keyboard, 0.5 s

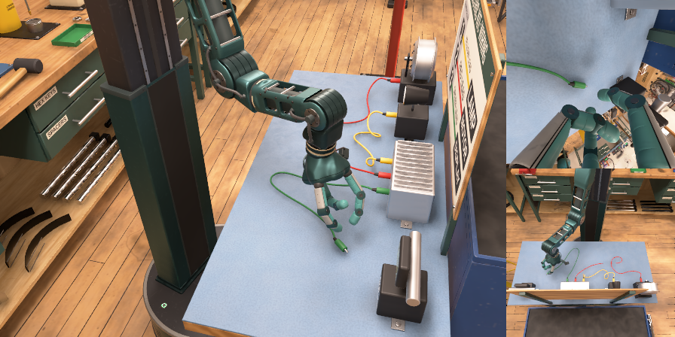R 139 712 679, 27 82 -50, 39 -57 -72, 32, tips 0 29 106, 19 11 152, -19 11 152. Base. Camera 779, -4 64 77, 100 6 0

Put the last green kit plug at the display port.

> a8 f45 s2 x1
